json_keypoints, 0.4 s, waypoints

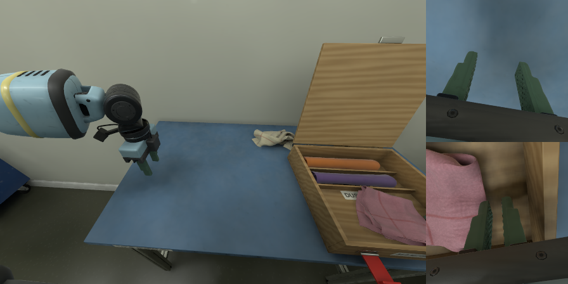R 406 -586 37, -1 -1 -100, 4 -100 1, 13. L 477 226 95, 0 0 -100, 100 0 0, 46. Base. Head 5 42. Camera 207 7 450, 74 6 -67, 9 -100 0
{"right": {"points": [407.2, -585.1, 157.2, 405.3, -569.1, 37.1, 406.7, -602.5, 37.3]}, "left": {"points": [477.2, 226.7, 214.7, 509.9, 226.2, 94.6, 443.5, 226.0, 94.9]}, "base": [0.0, 0.0, 0.000], "head": [0.086, 0.732]}

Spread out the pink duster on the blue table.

{"right": {"points": [407.7, -579.6, 182.1, 405.8, -558.6, 62.0, 407.1, -602.0, 62.3]}, "left": {"points": [477.2, 226.5, 214.7, 509.9, 226.2, 94.6, 443.5, 226.0, 94.9]}, "head": [0.084, 0.732]}
